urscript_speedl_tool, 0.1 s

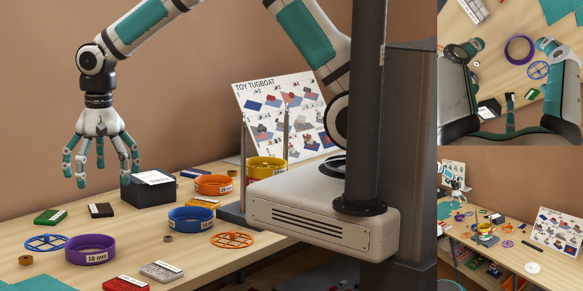R -255 451 1527, 1 100 0, -73 1 68, 137, tips 0 -77 147, 73 -24 147, 45 62 147, -45 62 147, -73 -24 147. Base. Camera 646, 0 25 97, 100 0 0

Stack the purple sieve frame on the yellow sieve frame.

speedl(in_tool([0.061, 0.043, 0.210, 0.00, 0.00, 0.00]), a=5)
rq_move(33)
set_thumb([0.000, 0.000, 0.000])
set_index([0.000, 0.000, 0.000])
set_middle([0.000, 0.000, 0.000])
set_ring([0.000, 0.000, 0.000])
set_little([0.000, 0.000, 0.000])
set_base([0.000, 0.000, 0.00])
